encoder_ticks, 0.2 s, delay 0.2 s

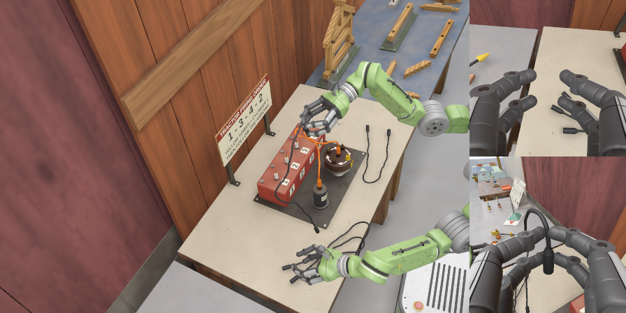R joints -23 7 80 54 58 -87 94, 599 159 472, 55 79 -27, 82 -57 1, 2, tips 18 -9 145, 18 9 144, -18 12 145, -18 -12 145. L joints 50 -31 83 59 71 -85 63, 535 467 192, 86 -4 -50, -5 -100 0, 26, tips 18 21 147, 18 -21 147, -18 -21 147, -18 21 147. Torso joints 685. Base. Camera 271 1082 1423, 38 -57 -73, -90 -39 -16
1789,2131,2961,2662,2702,1062,3120,2,18,-9,145,18,9,144,-18,12,145,-18,-12,145,2614,1699,2987,2723,2857,1076,2770,26,18,21,147,18,-21,147,-18,-21,147,-18,21,147,685,0,0,2048

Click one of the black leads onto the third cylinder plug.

1784,2176,2943,2654,2660,1136,3120,0,18,14,131,18,-24,122,-18,-25,121,-18,25,121,2614,1698,2987,2724,2858,1075,2770,26,18,21,147,18,-21,147,-18,-21,147,-18,21,147,685,0,0,2048
